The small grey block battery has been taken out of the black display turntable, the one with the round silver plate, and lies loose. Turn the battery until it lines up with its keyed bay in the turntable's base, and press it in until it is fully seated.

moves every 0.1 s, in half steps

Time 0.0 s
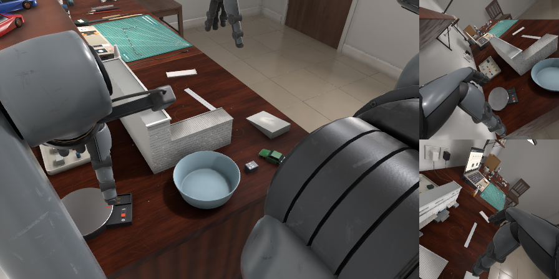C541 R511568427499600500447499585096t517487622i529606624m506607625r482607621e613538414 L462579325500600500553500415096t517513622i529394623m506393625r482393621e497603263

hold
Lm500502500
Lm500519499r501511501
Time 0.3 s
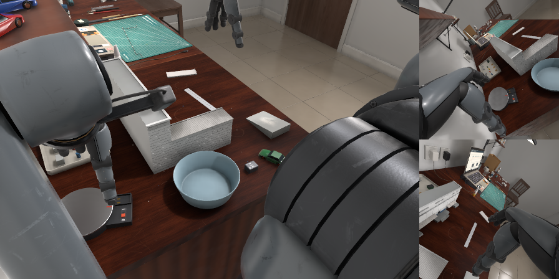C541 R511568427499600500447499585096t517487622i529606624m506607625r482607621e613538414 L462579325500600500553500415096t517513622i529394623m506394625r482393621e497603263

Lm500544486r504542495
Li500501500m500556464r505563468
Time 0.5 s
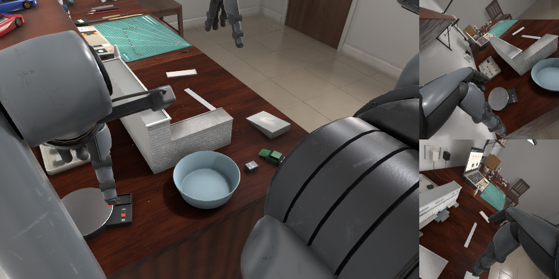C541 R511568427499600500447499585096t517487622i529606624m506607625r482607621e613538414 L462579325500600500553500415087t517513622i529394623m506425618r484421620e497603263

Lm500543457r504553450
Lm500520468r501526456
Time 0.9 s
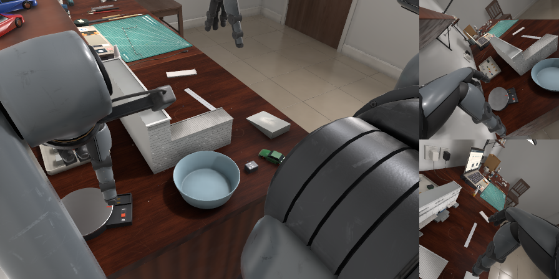C541 R511568427499600500447499585096t517487622i529606624m506607625r482607621e613538414 L462579325500600500553500415071t517513622i529395624m506456579r487461571e497603263

Li500501501m500500495r500499495
L496508507501502505500t500494502i499511502r500499496
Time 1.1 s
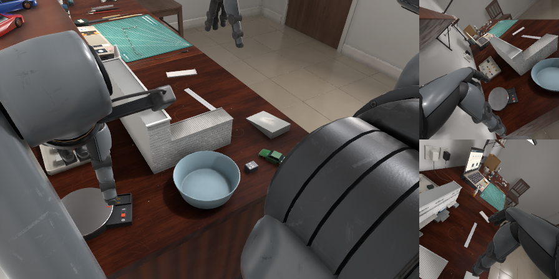C541 R511568427499600500447499585096t517487622i529606624m506607625r482607621e613538414 L462579325500600500553500415071t517513622i529395624m506457576r487460569e497603263

L489518519506508513500t500489502i498517502
L481530531512514523500t500488501
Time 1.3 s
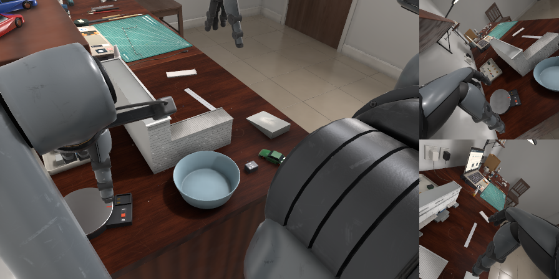C541 R511568427499600500447499585096t517487622i529606624m506607625r482607621e613538414 L460582328493600503550506413057t517505624i528408626m506456575r487460567e500604262

L478540540514518534500t500488500i499510499
L481544542515520542500t500490499i499509499
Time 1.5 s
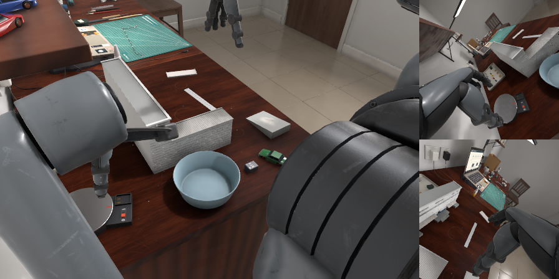C541 R511568427499600500447500585096t517487622i529606624m506607625r482607621e613538414 L457586333480598508542516411047t517498624i527414625m506456575r487460567e507606259

L488544539514524546500t500488500i499510500
L495538535516526547500t500487500i499512500
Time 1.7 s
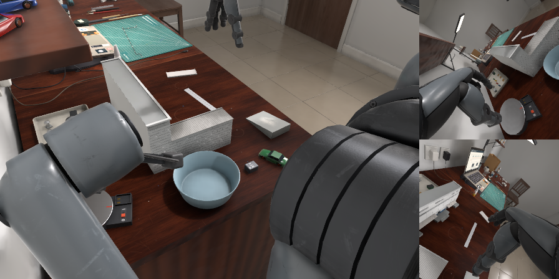C541 R511568427499600500447500585096t517487622i529606624m506607625r482607621e613538414 L455591337465592515529526408037t517492623i527420625m506456575r487460567e517607255

L504532533516528547500t500488500i500505500e568478431
L516526531515530544500t500490500i500505500e545462415
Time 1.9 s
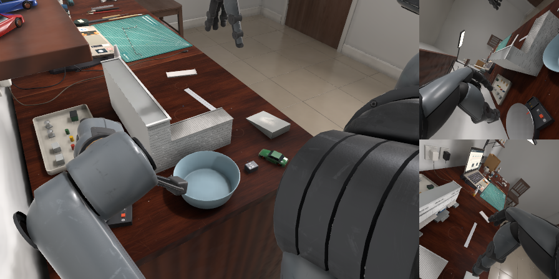C541 R511568427499600500447500585096t517487622i529606624m506607625r482607621e612538414 L456594341451584524514535407027t517484623i526425625m506456575r487460567e524605248

L527520526517530541500t500497500i499506499r500500499e537460424
L531512521521530531500t501484497i498522494m500500497r500500497e528462435
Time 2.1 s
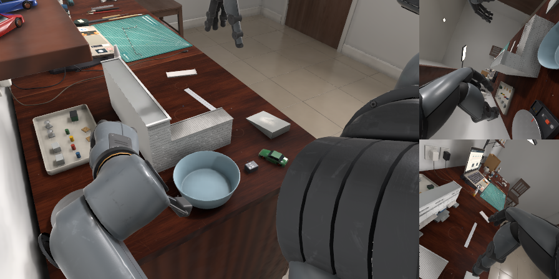C541 R511568427499600500447500585096t517487622i529606624m506607625r482607621e613538414 L459595344443574535498541409022t517481624i526429625m506456575r487460567e528601240

L535506519521528522500t499500500i500501500m500500501r500500499e507458439
L536500515524528515500t500491499i499506499m500500499e490454440
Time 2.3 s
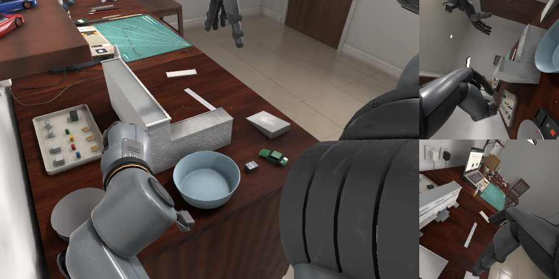C541 R511568427499600500447500585096t517487622i529606624m506607625r482607621e612538414 L463595347442567547485548414013t517476623i525436623m506456574r487460565e529596233

L532498510526526507500t499506501i501489503m500500502r500500502e492462455
L521496504529522502500t500504501r500500501e524492491
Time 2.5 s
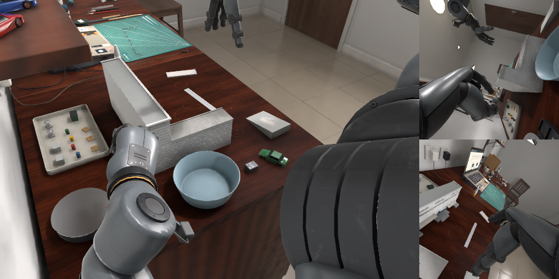C541 R511567427499600500447499585096t517487622i529606624m506607625r482607621e613538414 L466595348446561559476556420015t517476623i525432624m506456575r487460566e528592228

L514492499532518498500m500500501
L508488495535514496500
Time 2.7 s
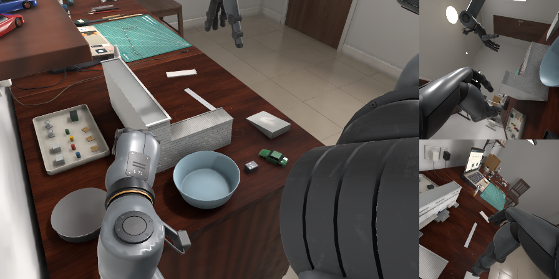C541 R511568427499600500447499585096t517487622i529606624m506607625r482607621e613538414 L467593348451554569473565430021t517480624i526428625m506456575r487460567e534594231

L500484493540508489500i500499500e562530552
L491482492541504478500e531516533
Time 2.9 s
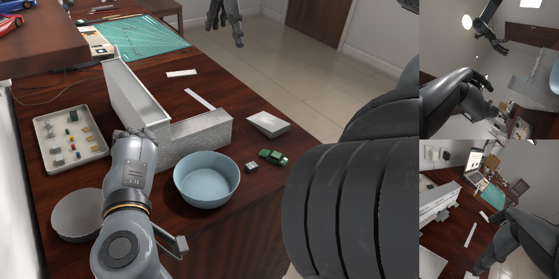C541 R511568427499600500447500585096t517487622i529606624m506607625r482607621e613538414 L467591347456545577475577441022t517480624i526428625m506456575r487460567e542597237

L485484493540504468500e507510519
L484480500536506461500e483504501
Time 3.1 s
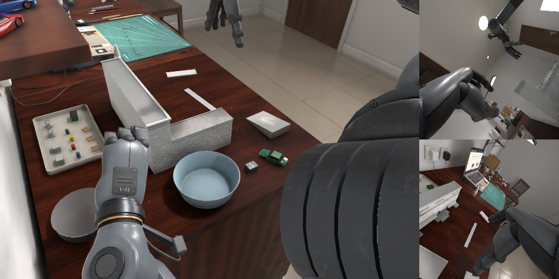C541 R511568427499600500447499585096t517487622i529606624m506607625r482607621e613538414 L466589347463538585485587454022t517480624i526428625m506456575r487460567e543598239

L488472509531510453500e464500490
L495466523527512448500e464504497
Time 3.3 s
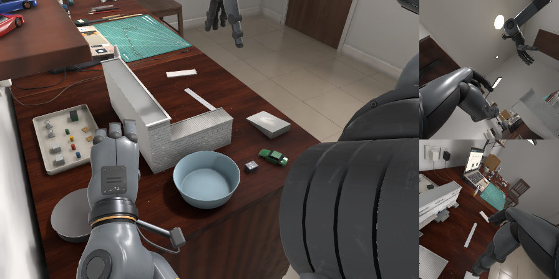C541 R511568427499600500447499585096t517487622i529606624m506607625r482607621e613538414 L465586349473534590500593464022t517480624i526428625m506456575r487460567e539598238

L502462536524510449500e471512513
L510460553518506450500e482518526
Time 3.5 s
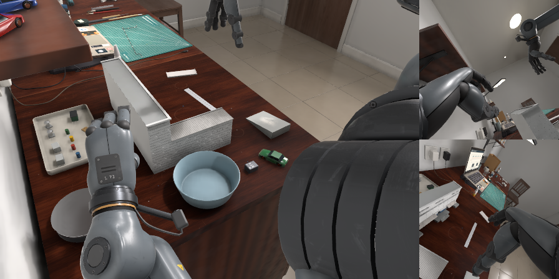C541 R511568427499600500447499585096t517487622i529606624m506607625r482607621e613538414 L466582353483531594517595472022t517480624i526428625m506456575r487460567e535600239

L521464569512500449500e490522536
L535472577505496454500
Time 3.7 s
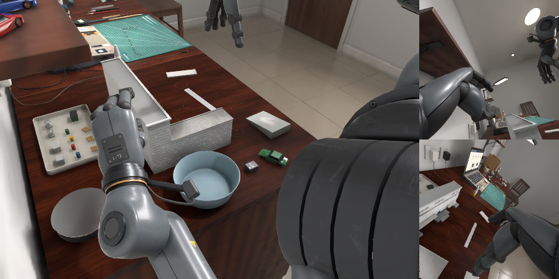C541 R511568427499600500447499585096t517487622i529606624m506607625r482607621e613538414 L469578362488529595535591476022t517480624i526428625m506456575r487460567e534602242

L545484572496492460500
L554494561487490467500
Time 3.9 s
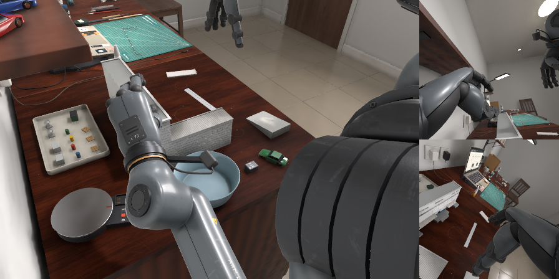C541 R511568427499600500447499585096t517487622i529606624m506607625r482607621e613538414 L474577370490533594548584475022t517480624i526428625m506456575r487460567e534604246

L560502548482492472500
L562508537478494475500e482502503
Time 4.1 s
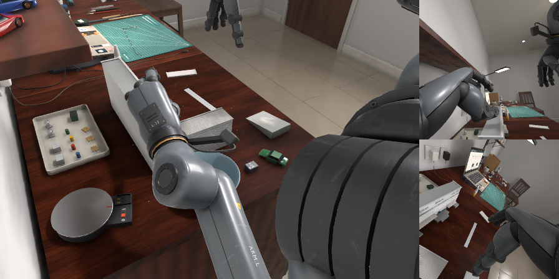C541 R511568427499600500447499585096t517487622i529606624m506607625r482607621e613538414 L481578375491541591557577471022t517480624i526428625m506456575r487460567e534605248

L564518529475494476500e474502501
L567528520470494477500
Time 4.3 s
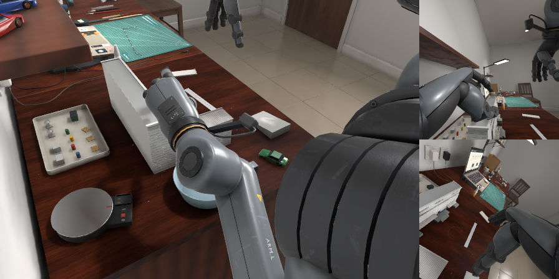C541 R511568427499600500447499585096t517487622i529606624m506607625r482607621e613538414 L488580377493550586565568466022t517480624i526428625m506456575r487460567e531605248

L569536514466496479500
L573546511460500481500
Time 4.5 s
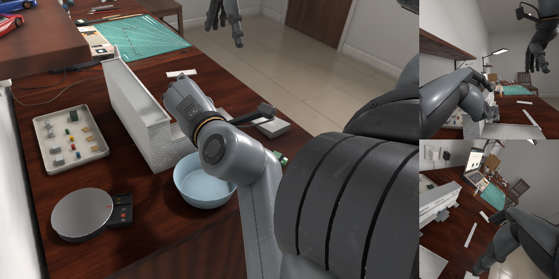C541 R511568427499600500447499585096t517487622i529606624m506607625r482607621e612538414 L495585379496561579571557459022t517480624i526428625m506456575r487460567e529606249

L576556509455500482500
L577564505451500484500
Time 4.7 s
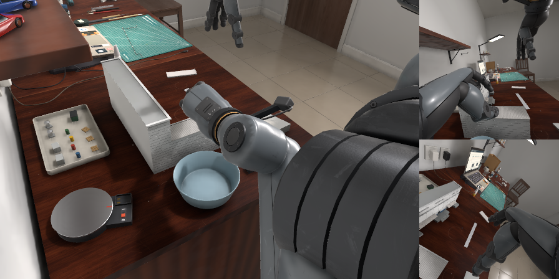C541 R511568427499600500447499585096t517487622i529606624m506607625r482607621e612538414 L504592379501574567574545450022t517480624i526428625m506456575r487460567e528607253

L576570502446502488500e499518556
L572572501444502496500e476518570
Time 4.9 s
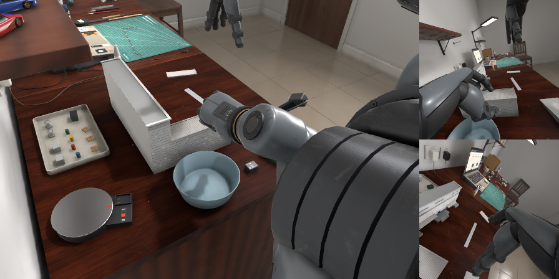C541 R511567427499600500447499585096t517487622i529606624m506607625r482607621e612538414 L513600379504586551575531442022t517480624i526428625m506456575r487460567e528609259

L564572506442502502500e460516586
L556568508442500507500e449512603
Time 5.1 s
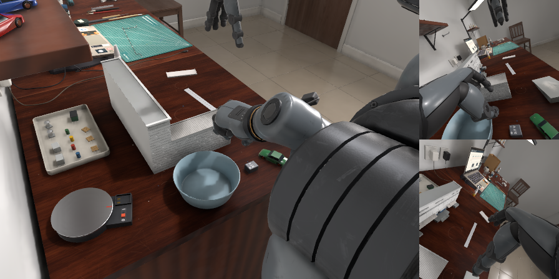C541 R511567427499600500447499585096t517487622i529606624m506607625r482607621e613538414 L520608379503595532575519436022t517480624i526428625m506456575r487460567e524611267

L550558507441498513500e469506610
L541546502447498514500e501500594
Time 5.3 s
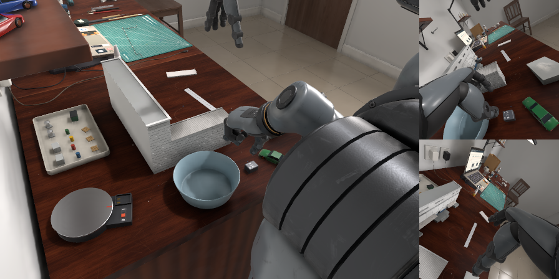C541 R511568427499600500447499585096t517487622i529606624m506607625r482607621e613538414 L524614379498599511575509434022t517480624i526428625m506456575r487460567e520612279

L536534498458498515500
L526524495471498513500
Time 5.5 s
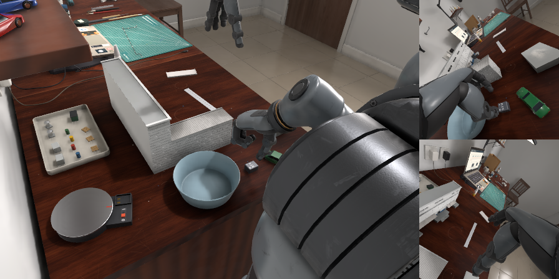C541 R511568427499600500447499585096t517487622i529606624m506607625r482607621e613538414 L528618378492600497575504434022t517480624i526428625m506456575r487460567e522611287

L513520494481498507500
L504516498492500502500
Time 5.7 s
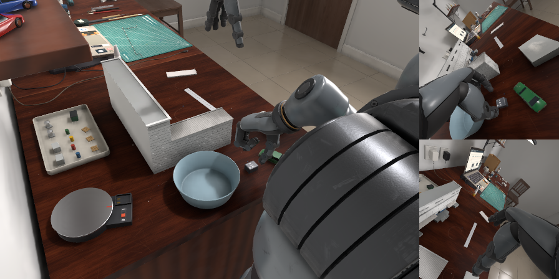C541 R511568427499600500447499585096t517487622i529606624m506607625r482607621e613538414 L529620377490599491575502434022t517480624i526428625m506456575r487460567e523611290

L500510500
L501504498
